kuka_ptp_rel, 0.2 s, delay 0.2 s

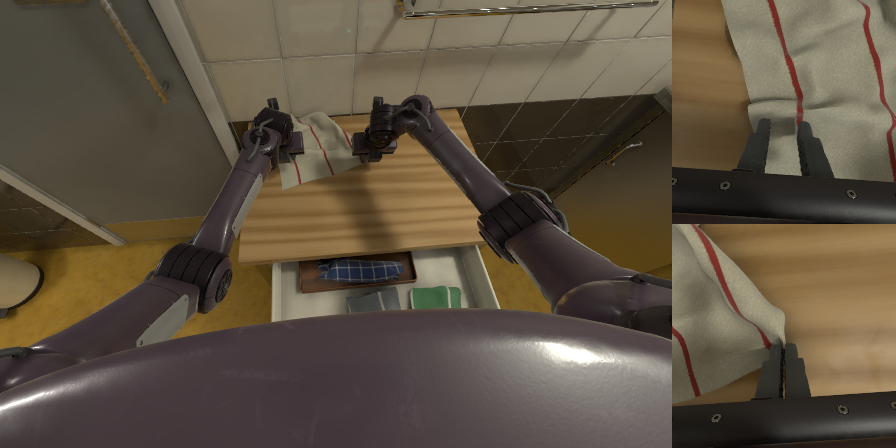R joints 45 19 -39 59 -52 -51 80, 675 -159 156, 40 4 -92, -1 -100 -5, 2. L joints 38 -4 -21 53 -2 -67 24, 698 75 155, 41 0 -91, 0 -100 0, 26. Torso joints 767. Base. Camera 123 -8 784, 47 -5 -88, -11 -99 0

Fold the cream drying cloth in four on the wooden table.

R: PTP_REL {A1 0.03, A2 -0.03, A3 -0.02, A4 -0.09, A5 0.04, A6 0.03, A7 -0.05}
R: GRIP(3.8)
L: PTP_REL {A1 -3.89, A2 1.48, A3 -1.80, A4 6.79, A5 1.94, A6 -2.90, A7 1.36}
